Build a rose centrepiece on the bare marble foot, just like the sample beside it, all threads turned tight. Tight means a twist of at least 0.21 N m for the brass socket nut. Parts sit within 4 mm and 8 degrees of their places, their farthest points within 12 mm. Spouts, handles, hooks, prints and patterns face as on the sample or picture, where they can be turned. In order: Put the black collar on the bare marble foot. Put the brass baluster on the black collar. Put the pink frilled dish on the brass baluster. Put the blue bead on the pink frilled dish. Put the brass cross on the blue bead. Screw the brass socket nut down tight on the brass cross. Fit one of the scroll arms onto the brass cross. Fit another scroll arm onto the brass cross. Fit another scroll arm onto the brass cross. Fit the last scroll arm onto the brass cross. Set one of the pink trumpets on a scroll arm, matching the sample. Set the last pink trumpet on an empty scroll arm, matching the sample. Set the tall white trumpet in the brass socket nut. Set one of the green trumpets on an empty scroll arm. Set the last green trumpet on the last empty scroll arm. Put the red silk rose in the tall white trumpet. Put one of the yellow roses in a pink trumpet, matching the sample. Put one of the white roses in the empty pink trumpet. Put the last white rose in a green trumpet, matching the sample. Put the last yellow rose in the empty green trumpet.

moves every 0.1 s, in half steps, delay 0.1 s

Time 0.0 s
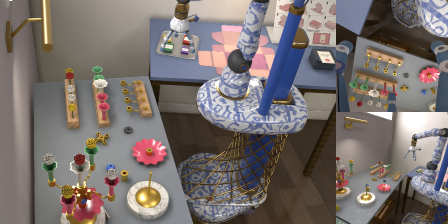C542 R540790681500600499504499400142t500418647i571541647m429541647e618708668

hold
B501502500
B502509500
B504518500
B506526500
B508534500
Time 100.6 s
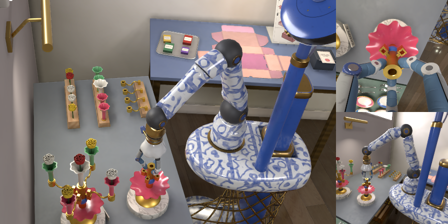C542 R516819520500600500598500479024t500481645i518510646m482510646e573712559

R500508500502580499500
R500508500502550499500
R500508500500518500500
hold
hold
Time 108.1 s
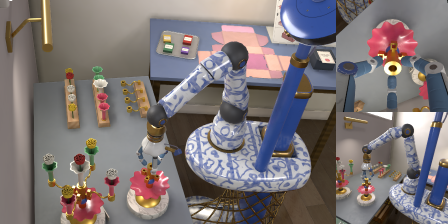C542 R517814520500600500421500438039t500472647i524514646m476514646e578711558

R495458522500506500500
R493470535502508499500
R491484547502514499500i501500500
R488494560500522500500
R483504575500532500500
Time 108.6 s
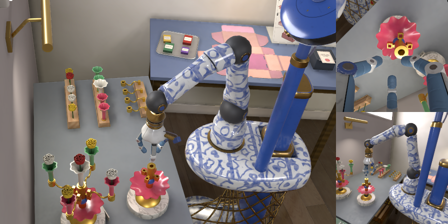C542 R515805529501600500416500446039t500472647i524514646m476514646e581709564

R480514588500542500500
R480524596500546500500
R481530598502548499500
R481532598503548500500
R478532598501548502500
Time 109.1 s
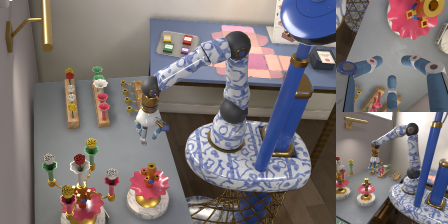C542 R510811554501600499401501484040t500472647i524514646m476514646e579709568

R481534598500548500500e471508488
R480534596502548499500e463510484
R478534595503548500500e457514489
R480534596501548502500e449516493
R479534599501546502500
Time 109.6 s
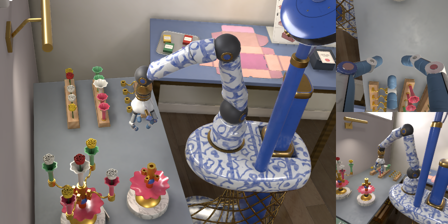C542 R503821583501600499406501535040t500472647i524514646m476514646e567713566

R480534596503546500500
R480534596503548500500
R481534598501548502500
R481534598501548502500
R480534596501548502500
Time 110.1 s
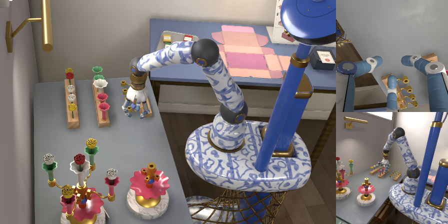C542 R498830608501600499428501569040t500472647i524514646m476514646e549721569

R478536595501548502500
R480536593501546502500
R482540589501544502500e442556539
R483544585501540502500e446558541
R484546571501528502500
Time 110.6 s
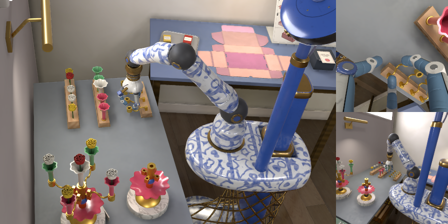C542 R492842636501600499468501595040t500472647i524514646m476514646e532736580

R489544552501516502500
R493538529
R495530512
R497516503
R500504500
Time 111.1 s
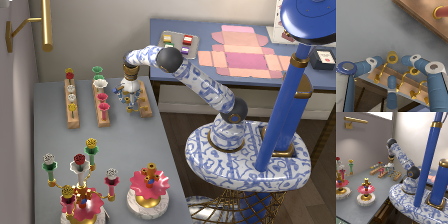C542 R490851644500600500475500597040t500472647i524514646m476514646e526744586

R502500499500500500500
hold
R500500500
R500508500
R500518500
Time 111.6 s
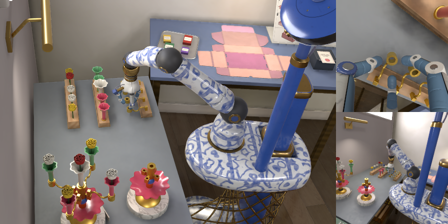C542 R490853644500600500475500597040t500472647i524514646m476514646e526744586

R500528500
R500534500
R500530500
R502522499
R502512499
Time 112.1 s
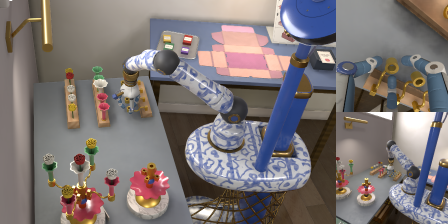C542 R490860644500600500475500597040t500472647i524514646m476514646e524748588

R500504500
hold
Rt500503500i498499500m502499500
Rt500505500i496498500m504498500
Ri496498500
Rt500505500i496498500m504498500
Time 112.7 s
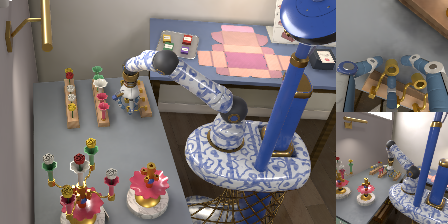C542 R490860644500600500475500597034t500475647i522512647m478513646e523748588

Rt500505500i496498500m504498500
Rt500505500i496498500m504498500
Rt500505500i496498500m504498500
Rt500505500i496498500m504497500
Rt500500499i496498500m500499500
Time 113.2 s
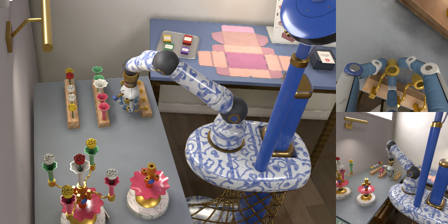C542 R490860644500600500475500597022t500482647i516509647m483510647e523748588

Rt500501499i499499499m502499499
Rt500508496i490495495m510494495
Rt500515494i484491491m517490491
Rm517490491
R503496500500500497500
R504492502502500496500t500512494
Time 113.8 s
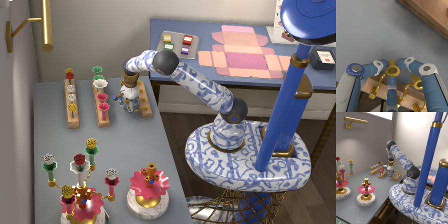C542 R490860644501600500475500597019t500484646i515509646m484509646e523748588

R503494500
hold
hold
R501486502
R501470502
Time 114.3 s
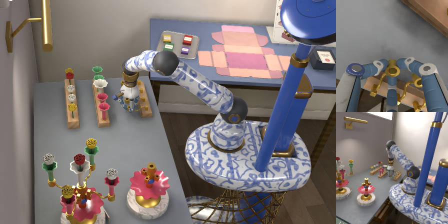C542 R491858644502600501475500597019t500484646i515509646m484510646e524747587

R502460499
R502454493i484491491m518490490
R504452480t500514493i482490489m520489488
R509454464499498498500t500516491i480488487m522488486
R514454443499494498500t500517491i479488486m523487485e528462453
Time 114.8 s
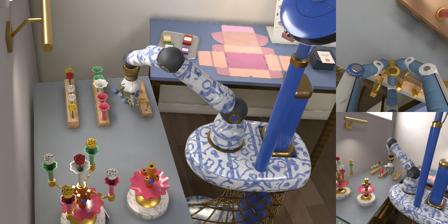C542 R492845638502600500474500597018t500484646i515508646m484510646e529739582

R519452426499492498500i479488487
R522450415502488499500
R523452412502486499500
R523456410499484498500
R523458407499482498500
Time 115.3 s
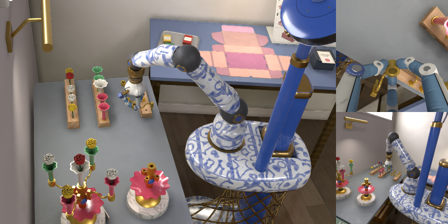C542 R498833617502600501464500593018t500484646i515508646m484510646e544725567

R523458407499484498500
R522458405499484498500
R520460404499484498500e569468470
R519460405500482497500
R516460405500482497500
